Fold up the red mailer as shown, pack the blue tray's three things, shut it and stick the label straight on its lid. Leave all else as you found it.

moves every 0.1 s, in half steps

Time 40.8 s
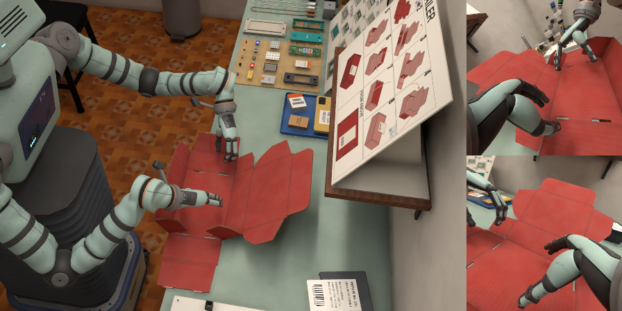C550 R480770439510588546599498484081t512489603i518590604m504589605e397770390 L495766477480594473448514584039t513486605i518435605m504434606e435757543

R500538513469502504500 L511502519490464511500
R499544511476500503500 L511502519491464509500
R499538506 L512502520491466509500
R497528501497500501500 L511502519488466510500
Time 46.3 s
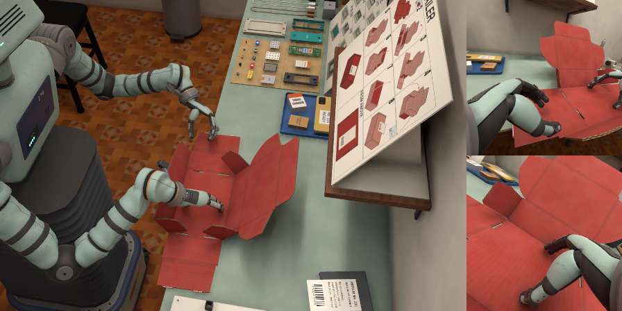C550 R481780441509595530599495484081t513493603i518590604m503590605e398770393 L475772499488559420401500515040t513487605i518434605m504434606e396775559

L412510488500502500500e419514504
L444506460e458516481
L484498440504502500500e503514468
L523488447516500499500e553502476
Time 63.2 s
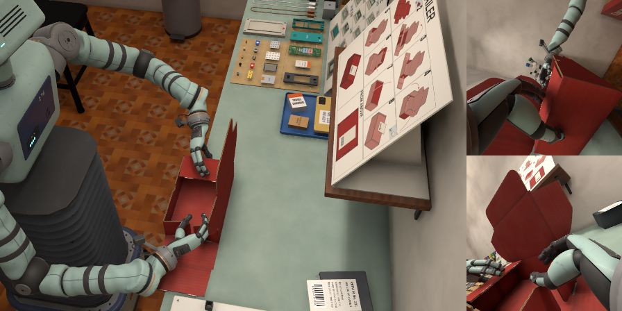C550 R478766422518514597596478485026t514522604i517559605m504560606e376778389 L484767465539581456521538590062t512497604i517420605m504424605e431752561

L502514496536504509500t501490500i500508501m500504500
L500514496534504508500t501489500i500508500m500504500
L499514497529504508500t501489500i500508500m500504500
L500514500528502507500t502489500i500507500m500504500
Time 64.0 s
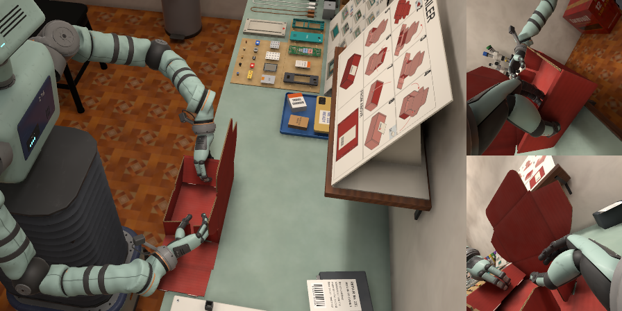C550 R478766422518514597596478485026t514522604i517559605m504560606e376778389 L485773466528596492523501597040t512485604i517431605m504434605e444738554

L499506502512502504500t502486498i500511499m500506500
L499504502512502504500t502485497i500510499m500506500
L499506502512502504500t502484496i500510498m500506499
L499504502507502504500t502483496i500510498m500506499
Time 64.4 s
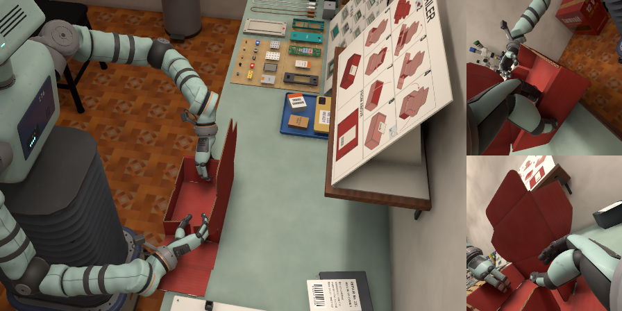C550 R478766422518514597596478485026t514522604i517559605m504560606e376778389 L485775468526597501524492597027t512479603i517439605m504440604e446736552

L497502501499502506500t502483496i500510498m500505499
L499502502494502508500t502483495i500509498m500505499
L500502504491502509500t502483495i500510498m500506499
L500502504491502509500t502483494i500512497m500507498
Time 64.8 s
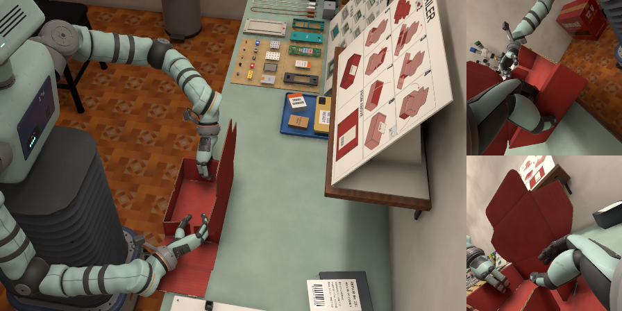C550 R478766422518513597596478485026t514521604i517559605m504560606e376778389 L485775469521598499525496597020t512474603i517441604m503443604e446736552

L502504505489502508500t502482494i500513497m500508498
L501504507485502508500t502482494i500514497
L502504510482502509500t502481493i500515496m500509497
L501504507486502506500
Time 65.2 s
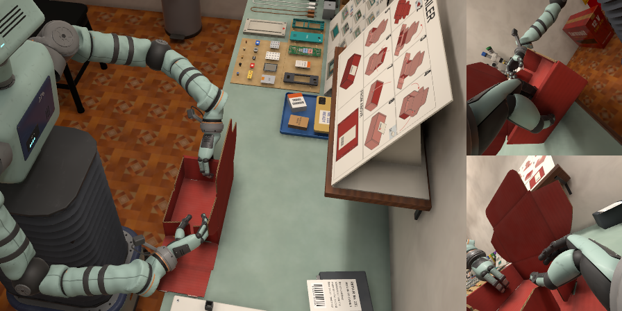C550 R478766422518513597596478485026t514522604i517559605m504560606e376778389 L485775469514598488527507596017t512471602i517441605m503442605e444739554

L500504504t502482493i500518494m501511496
hold
Lt503481493i500519494m501512496
L498502504489500503500t503479492i500519494m500512496
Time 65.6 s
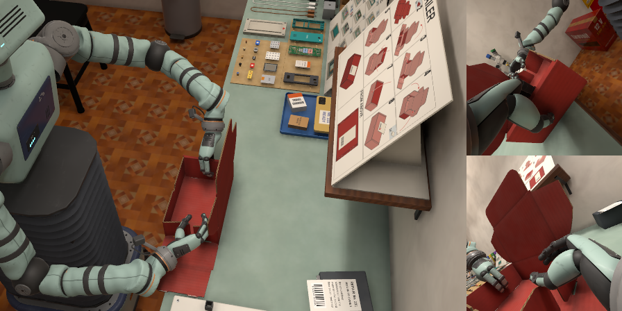C550 R478766422518513597596478485026t514521604i517559605m504560606e376778389 L486775470513598486527510596012t512469602i517445604m504446604e443739554

L500502504479500505500t503479491m500511496
L499500502483500502500t503478491i500516494m500511496
Lt503479490i499516493m500510496
Lt503479490i499517493m501512495
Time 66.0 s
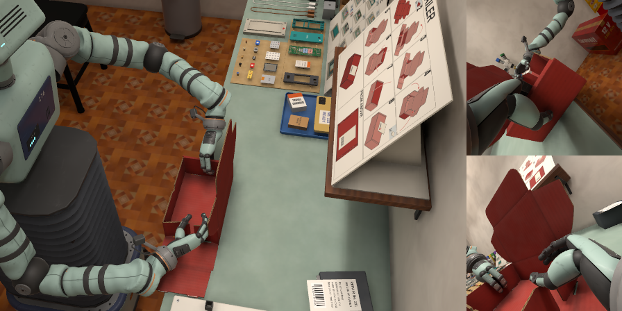C550 R478766422518514597596478485027t514521604i517559605m504560606e376778389 L486776470511597477526520594004t512465601i518449604m503449604e441742556

Lt504478488i499518492
L499500497498500499500t503479490i499516493
L496500498499500493500t502483493i497513495m499510496
L494502499500500482500t501486494i495511496m499508496
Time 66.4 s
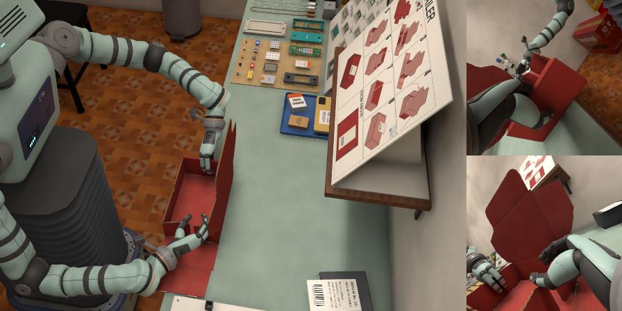C550 R478766422518514597596478485027t514521604i517559605m504560606e376778389 L486775470514596477527519594004t513466602i519449604m505450604e441743556

L494504499500500478500t501488495i498510496
L495504497499500475500t502489496i499509497
L496506498498500477500t502490497i500508497m500507496
L496508500496500478500t502491497
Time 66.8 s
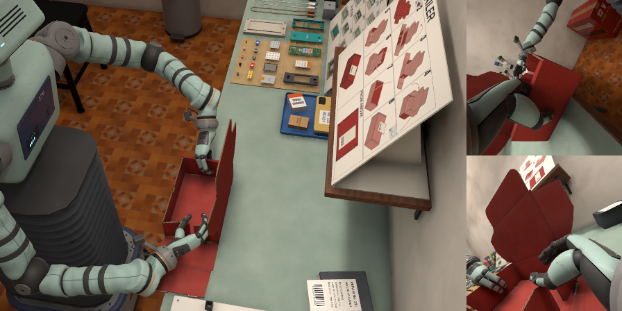C550 R478766422518514597596478485026t514521604i517559605m504560606e376778389 L485776470530593477529514595004t512467602i518449604m504450604e438745559

L496510500496500478500i499507498
L496512500497500476500i499506498
L496514500495500475500
L496514500494500477500t502491497i500506498m501506497
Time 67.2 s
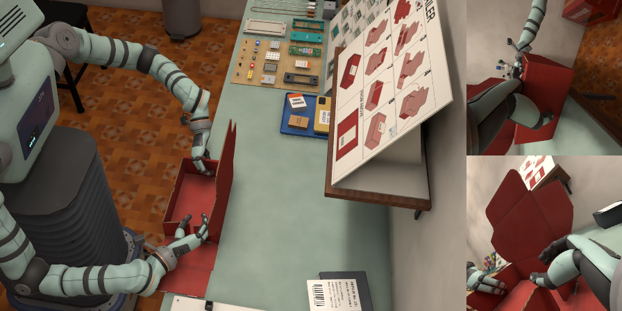C550 R478766422518513597596478485026t514521604i517559605m504560606e376778389 L485777470546585474531512594005t512467603i517450604m503450603e433749561

L496514500496500478500
L496520500497500476500t502489496m500503500
L497522501497502480500
hold
